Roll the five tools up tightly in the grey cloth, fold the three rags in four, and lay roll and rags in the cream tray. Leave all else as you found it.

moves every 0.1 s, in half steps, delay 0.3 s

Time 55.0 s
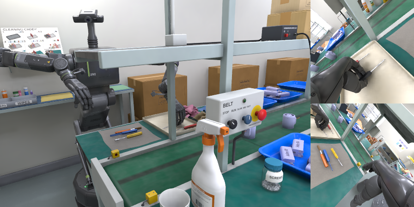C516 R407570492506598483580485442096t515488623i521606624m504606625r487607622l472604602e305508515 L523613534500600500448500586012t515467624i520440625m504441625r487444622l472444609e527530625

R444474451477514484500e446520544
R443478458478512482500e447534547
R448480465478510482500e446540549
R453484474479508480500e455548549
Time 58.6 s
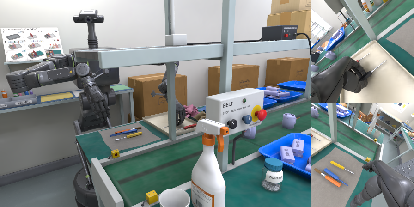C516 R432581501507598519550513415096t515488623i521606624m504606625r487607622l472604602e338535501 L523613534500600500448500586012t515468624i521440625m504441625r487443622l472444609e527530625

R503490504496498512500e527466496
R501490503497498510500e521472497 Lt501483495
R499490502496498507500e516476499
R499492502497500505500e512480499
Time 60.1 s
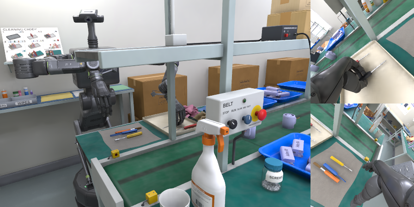C516 R433577502491598515551517416096t515488623i521606624m504606625r487607622l472604602e347523500 L523613534500600500448500586012t515468624i521440625m504441625r487443622l472444609e527530625

R510508503502500501500
R525520508504500502500
R543534513507500504500
R555544515509500505500
R563548514511500505500
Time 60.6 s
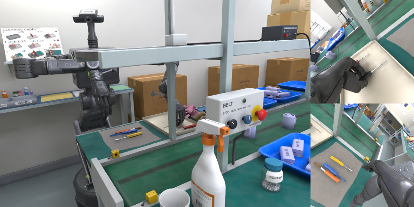C516 R434578503490598516551518416096t515488623i521606624m504606625r487607622l472604602e349524500 L522613534500600500448500586012t515468624i521440625m504441625r487443622l472444609e527530625

R562550516511500505500e574524509
R562548516509500505500e572522512
R560548515507500504500 Lt502483494
R556548513507500504500
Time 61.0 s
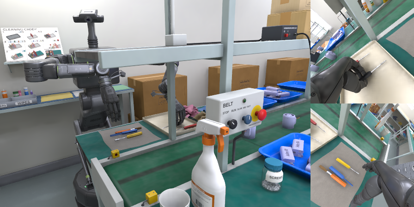C516 R446587506487597522550526417096t515488623i521606624m504606625r487607622l472604602e363529501 L523613534500600500448500586012t515468624i521440625m504441625r487443622l472444609e527530625

R547548513507500504500
R527546509
R508544506
R496540503
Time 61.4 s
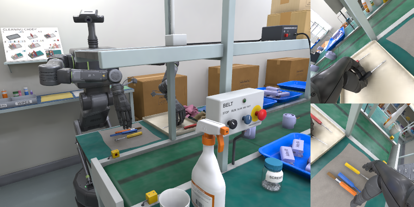C516 R458597509483595528549533419096t515488623i521606624m504606625r487607622l472604602e376534504 L523613534500600500448500586012t516468624i521440625m504441625r487444622l472444609e527530625

R495536504
R494522508
R491508513
R489498512500500500500
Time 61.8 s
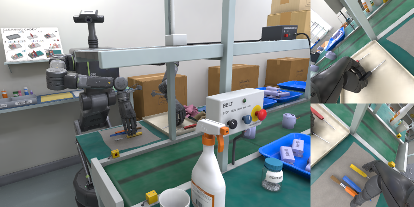C516 R460606510482594529549534419096t515488623i521606624m504606625r487607622l472604602e378539506 L523613534500600500448500586012t516468624i522440625m504441625r487444622l472444609e527530625

R488498514e496494498
R490498515
R491496513
R490498511
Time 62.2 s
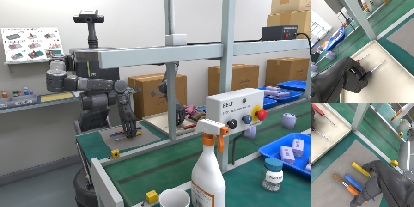C516 R459609512482594529549534419096t515488623i521606624m504606625r487607622l472604602e377540505 L523613535500600500448500586012t516468624i522440625m504442625r487444622l472444609e527530625

R491498509
hold
hold
hold
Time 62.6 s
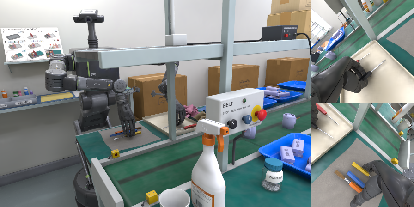C516 R457608515483594529548534419096t515488623i521606624m504606625r487607622l472604602e376539505 L523613535500600500448500586012t516468624i522440625m504442625r487444622l472444609e527530625

R498498504
R496498507
R495498511500502500500 Lt500484495i499511496
R493498510500504500500
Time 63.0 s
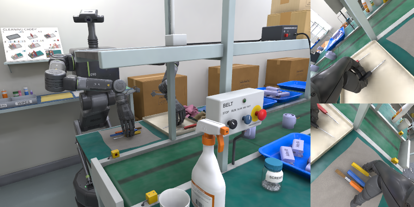C516 R457608515482594529548534419096t515488623i521606624m504606625r487607622l472604602e376539505 L523613534500600500448500586012t516468624i522440625m504442625r487444622l472444609e527530625

R492498512500506500500
R492498512
R494498512500504500500
R494498512500504500500
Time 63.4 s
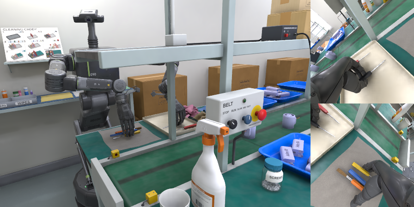C516 R456608517483594529547534419096t515488623i521606624m504606625r487607622l472604602e376540505 L523613534500600500448500586012t515468624i521440625m504442625r487444622l472444609e527530625

R494498512501504498500
R494498512501504498500
R493498510
R495498509500502500500
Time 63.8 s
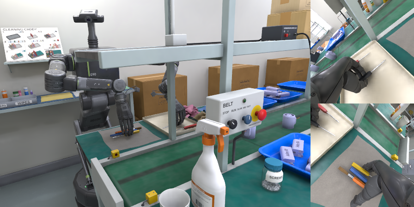C516 R455609519484594530545534417096t515488623i521606624m504606625r487607622l472604602e376540505 L523613534500600500448500586012t515468624i521440625m504442625r487444622l472444609e527530625

hold
hold
R497498501
hold
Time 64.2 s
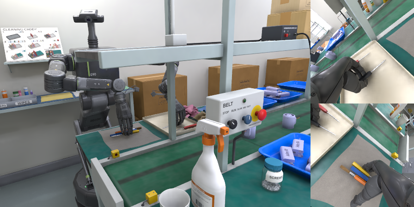C516 R455609521485594531543534416096t515488623i521606624m504606625r487607622l472604602e375541505 L523613534500600500448500586012t515468624i521440625m504442625r487444622l472444609e527530625

hold
hold
R499494497t500502501i500498501m500497500r500497500l500498501
R501488494t500508501i500492501m500492500r500492500l500494503
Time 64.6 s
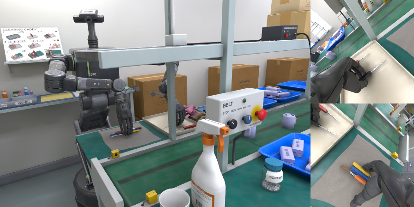C516 R455609521485594531543534416096t515488623i521606624m504606625r487607622l472604602e375541505 L523613534500600500448500586012t515468624i521440625m504442625r487444622l472444609e527530625

R499470488t500511501i500489501m500488500r500488500l500492504
R494450486t500512500i500487500m500488500r500488500
R486440484498498499500t500512500i500489500m500488500r500488500l501495502e483462489
R475444483496494498500t500512500i500488500m500488500r500488500l501493503
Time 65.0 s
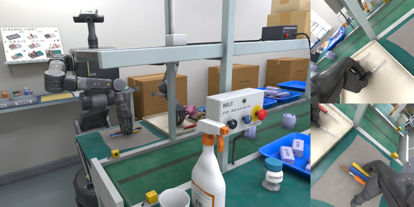C516 R455607520485594531543534417092t515493624i521600626m504601625r488601622l472600604e375539505 L523613534500600500448500586012t515468624i521441625m504442625r487444622l472444609e527530625

R458460476494486495500t500514500i500488500m500488500r500488500l500489503
R442478473493476492500t500513500i500488500m500488500r500488500l500485502
R432490470492472489500t500505500i500498500m500499500r500495500l500490500
R431492467490470488500t501516498i500492499m500496499r500495500l500493499
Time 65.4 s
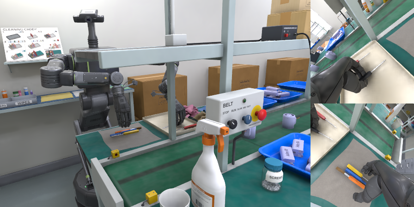C516 R452597517485595528546532417062t515508624i521584625m504585625r488585622l473592608e369533502 L523613535500600500448500586012t515468624i521441625m504442625r487444622l472444609e527530625

R430492469489472490500t500501500i500497500m500496500l500500499e403490496
R430492469489472490500t500505499i500495499m500496499l500498500e401488501
R430492469489472490500t501517496i500489498m500492499
R431492467490470488500t500497500i500501500m500499500
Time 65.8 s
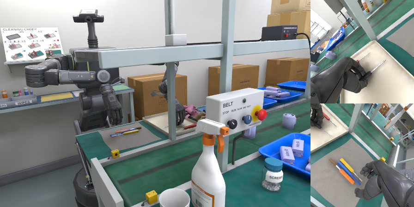C516 R439595510487597520563523426039t516523624i521575625m504578625r488576622l473578609e350532500 L523613534500600500448500586012t515468624i521441625m504442625r487444622l472444609e527530625

R431492467490472488500
R431492467490472488500t499488502
R430492469489472490500
R434492471489472490500
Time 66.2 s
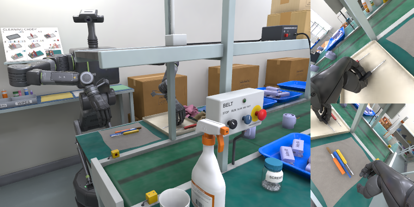C516 R426593503492599510578513439028t516528623i521570624m504572625r488575622l472577609e330531502 L523613534500600500448500586012t515468624i521441625m504442625r487444622l472444609e527530625

R444494474491476491500
R458496481495482493500
R478498491
R492498498498498499500
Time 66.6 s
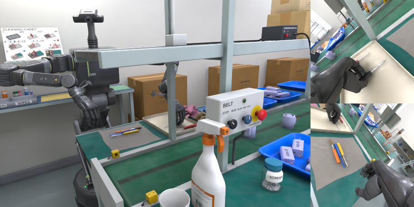C516 R413592496498600502589503454039t515520624i521574625m504574625r488575622l472577609e313530509 L522613534500600500448500586012t515468624i521441625m504442625r487444622l472444609e527530625

hold
hold
hold
hold
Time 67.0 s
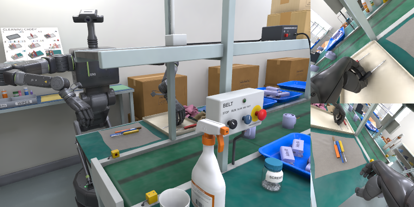C516 R409592494500600500591500459039t515520624i521574625m504574625r488575622l472577609e310530511 L522613534500600500448500586012t515468624i521441625m504442625r487444622l472444609e527530625

L499486502
L497474501
L497456501
L495446502e503472508
Re501492498 L487446500
